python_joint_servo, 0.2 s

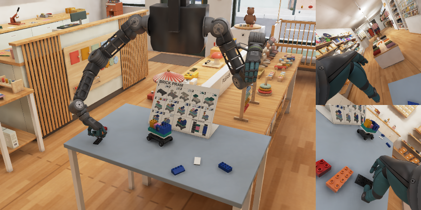R joints 27 48 -52 59 107 -62 -105, 447 -376 27, 0 0 -100, 5 100 0, 27, tips 16 18 106, 16 75 108, 6 44 74, -10 40 66. L joints 2 26 36 135 44 -90 -4, 449 437 466, 34 -1 -94, -94 0 -34, 96, tips 15 12 123, 21 -106 124, 4 -106 125, -13 -107 122. Torso joints 523. Base. Camera 1817 449 959, -86 -28 -42, -30 95 -2
right.servo_j([0.464, 0.844, -0.902, 1.027, 1.860, -1.075, -1.836])
right.gripper.move(0.027)
right.move_thumb(0.016, 0.018, 0.106)
right.move_index(0.016, 0.075, 0.108)
right.move_middle(0.006, 0.044, 0.074)
right.move_ring(-0.010, 0.040, 0.066)
left.servo_j([0.035, 0.451, 0.635, 2.348, 0.764, -1.569, -0.070])
left.gripper.move(0.096)
left.move_thumb(0.015, 0.012, 0.123)
left.move_index(0.021, -0.106, 0.124)
left.move_middle(0.004, -0.106, 0.125)
left.move_ring(-0.013, -0.107, 0.122)
torso.move(0.523)
base.move(0.000, 0.000, 0.000)

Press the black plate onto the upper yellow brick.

right.servo_j([0.498, 0.790, -0.915, 0.929, 1.840, -1.125, -1.916])
right.move_index(0.016, 0.076, 0.108)
right.move_middle(0.006, 0.044, 0.075)
right.move_ring(-0.010, 0.040, 0.067)
left.servo_j([0.034, 0.449, 0.636, 2.349, 0.765, -1.569, -0.070])
